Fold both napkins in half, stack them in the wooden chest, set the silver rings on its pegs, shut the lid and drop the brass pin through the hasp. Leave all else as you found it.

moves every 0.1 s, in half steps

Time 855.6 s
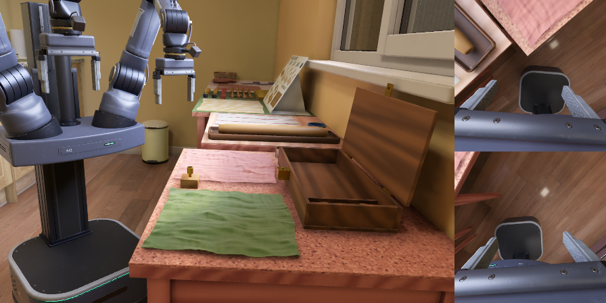C517 R406530465500600500428500430110e334455490 L461544521500600500428500430110e437455590

R499498501 L499498501
B502498502
B506494507
B511489514
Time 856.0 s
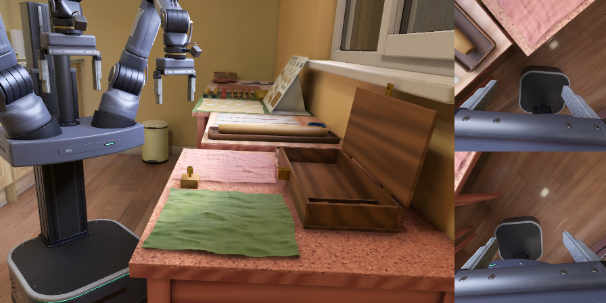C517 R408530464500600500429500429110e335455488 L462543521500600500429500429110e437455589

L499500499 B517483520
B523478527
B529473533
B534468539
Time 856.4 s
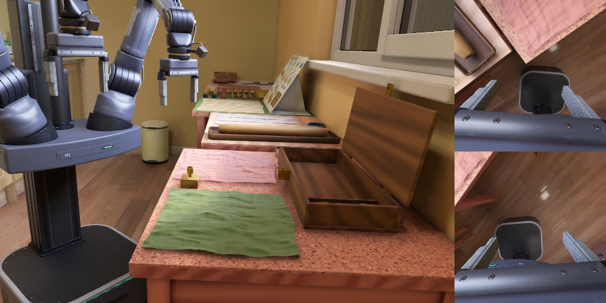C517 R417530454500600500436500424110e341455474 L466543515500600500436500423110e435455582

B539464544
B542461549
B547457553
B549456555
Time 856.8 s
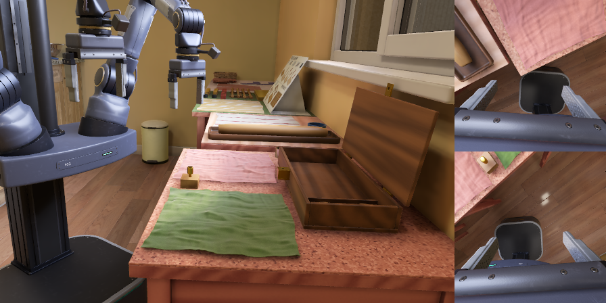C517 R434530438500600500448500415110e356455448 L473543506500600500448500415110e434455568

B551454558
B553452561
B554451562
B553452560
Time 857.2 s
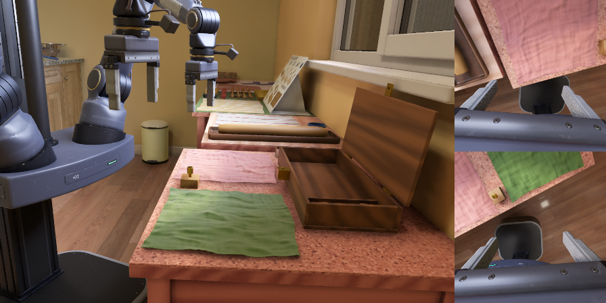C517 R458530423500600500464500407110e379455419 L485544497500600500464500407110e434455551

B554451561
B553452560
B549455556
B546458552
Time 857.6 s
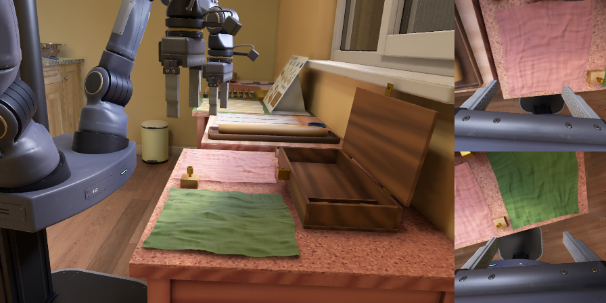C517 R484530412500600500480500402110e407455394 L497544490500600500481500402110e438455535

B542461548
B539465545
B535468541
B529473533
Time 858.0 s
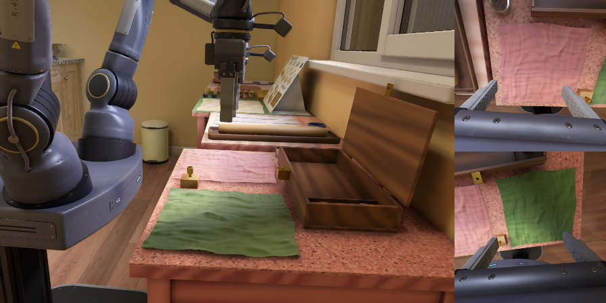C517 R504530408500600500493500400110e431455380 L507544486500600500493500400110e442455523

B523477527
R496498502 B518482522
B513488515
B507493508
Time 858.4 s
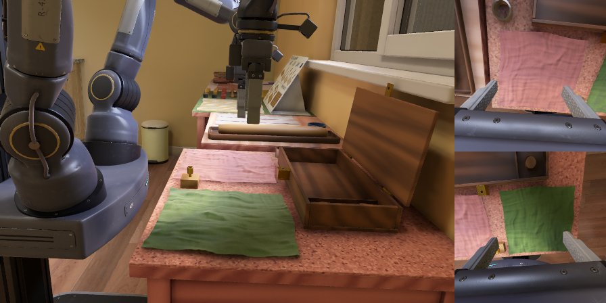C517 R513530407500600500499500400110e443455373 L511543485500600500499500400110e445455517

hold
hold
hold
hold
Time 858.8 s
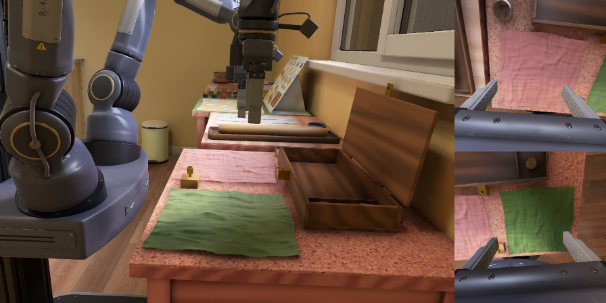C517 R513530407500600500499500400110e444455373 L511543485500600500499500400110e445455516

hold
hold
hold
R498502504500496500500 L498500502500504500500
R496506508500492500500 L498502504500510500500
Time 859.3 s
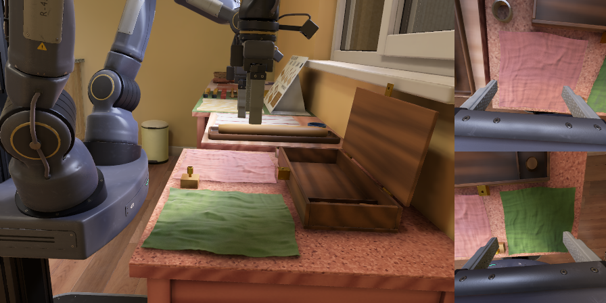C517 R513531407500600500501500400110e444455373 L511544485500600500497500400110e446455516

R494512516500484500500 L496508506500518500500
R492516524500476500460 L494512510500524500460
R490524534500466500460 L494514514500534500460
R488532542500458500460 L494516518500544500460
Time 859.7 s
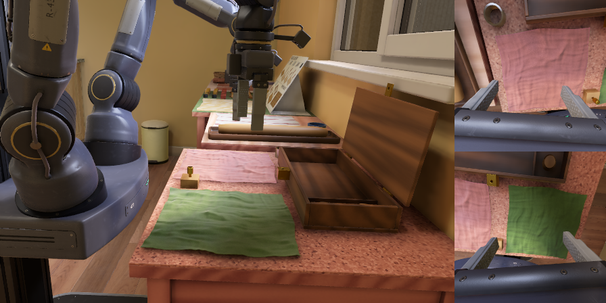C517 R511535413500600500522500402110e446455374 L511547488500600500476500403099e446456517

R488536546500454500500 L492520520500550500460
R486536548500452498460 L492522520500550498460
R486536550500450498460 L492522522500552498469
R486536550500450500470 L492522522500554500500
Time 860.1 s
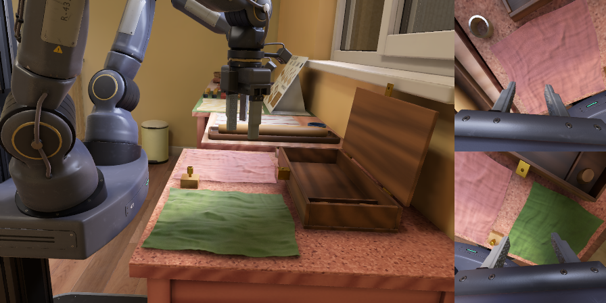C517 R509543424500600499555499416066e451456377 L509551492500600500441500419047e445456519

R488538550500450500500 L492524522500554500500
R486538550502450500500 L492524520500554500500
R486538550502450500500 L490522520500554500500
R486538550500450500500 L492522520500554500500
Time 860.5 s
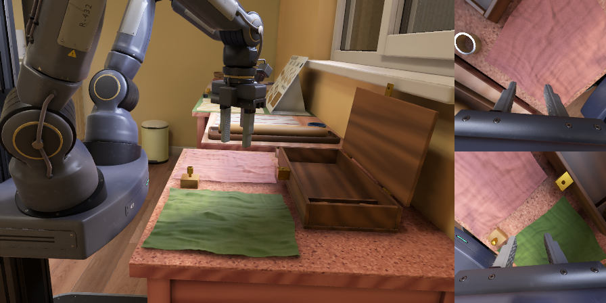C517 R507552435500600500582500442046e459458381 L508557497500600500414500448047e445457521

R486536550500452500500 L492522522500552500500
R488536550500452500500 L492522522500552500500
R488536548500452500500 L492522520502550500500
R488532542502456500500 L494518516502546498500
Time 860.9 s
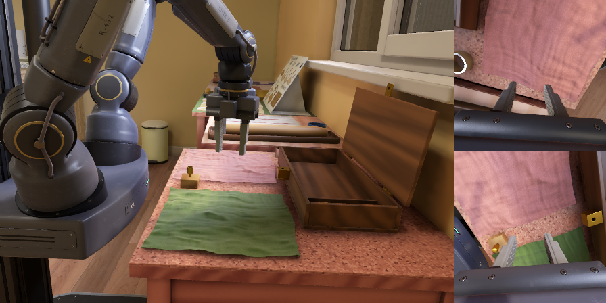C517 R504560445500600499597500475046e466462388 L507562502500600500401500483047e446458523

R490526534502464500500 L492514514500540500500
R492520526500472500500 L494512512500532500500
R494514520500480500500 L496508508500522500500
R496508512500488498500 L498504504500512500500
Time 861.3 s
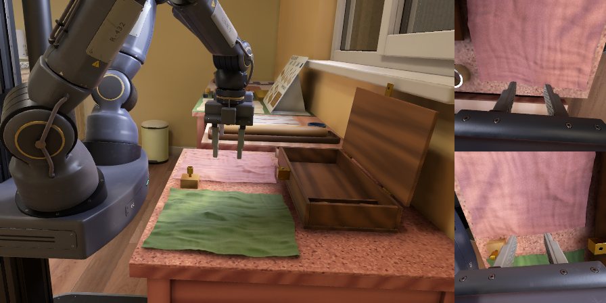C517 R503564451500600500600500494046e471465392 L506564504500600500400500504047e447458524

hold
R498500500
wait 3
R498498498
L496498498
R496498498
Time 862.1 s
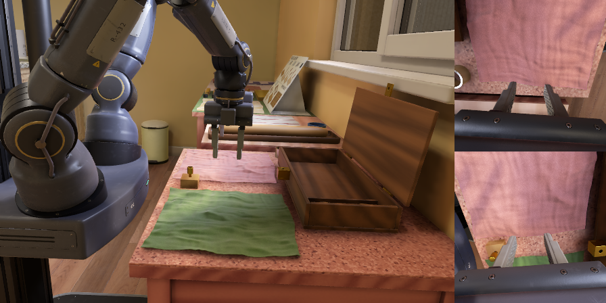C517 R503564451500600500600500494046e471465392 L506564504500600500400500505047e447458524

hold
R498498498
L498498500
R498500498
R498508500500498500500 L494508500
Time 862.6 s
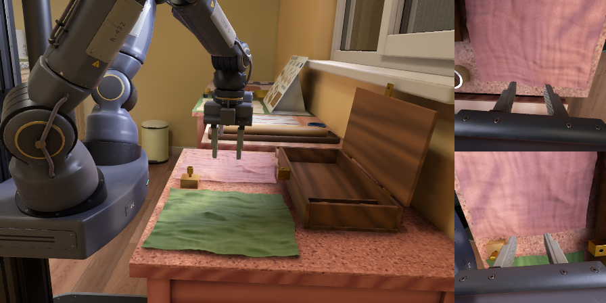C517 R503564451500600500600500494046e471465392 L505564504500600500400500505047e446458524

R496520500 L492520500500498500500
R496538500500496500500 L488538502500496500500
R494550500500494500500 L484548502500494500500
R496548500502494500500 L484548502
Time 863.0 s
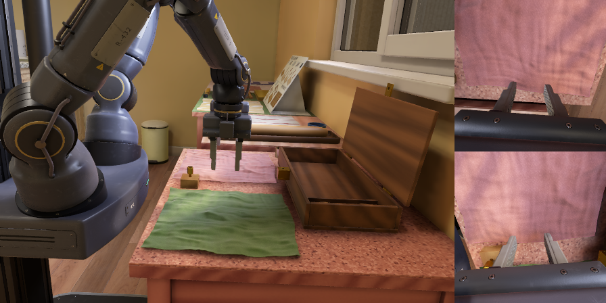C517 R502573451500600500600500498046e474467394 L503573504500600500400500502047e450459525

R496536500 L490538500500498498500
R496528498 L494528500
R498522498 L498520500
L498512500
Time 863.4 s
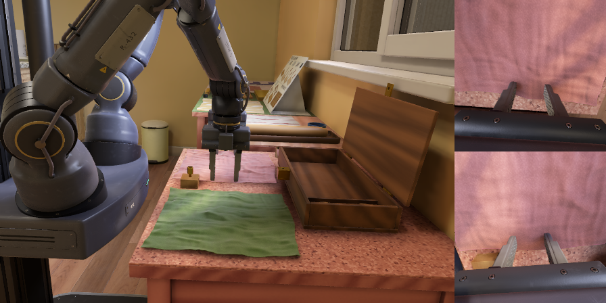C517 R502579451500600500600500499046e477469396 L502579505500600500400500502047e454461525

hold
hold
R500500500500500500493 L498500498500498500492
R502500500500500500490 L500500498500498500490
L502498498500500500500
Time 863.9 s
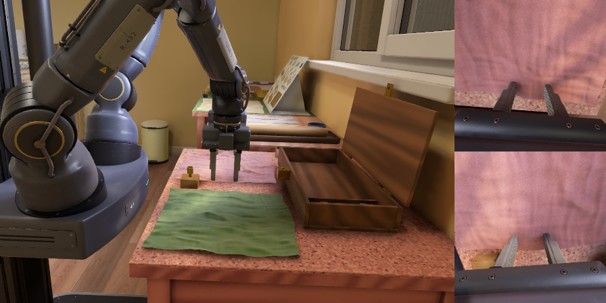C517 R502579451500600500600500499037e477470396 L502579505500600500400500501047e454461525

R502498498500500500490
L502498500500500500490
R500500498500500500490 L502498500500500500490
R500500498 L502498500500500500490
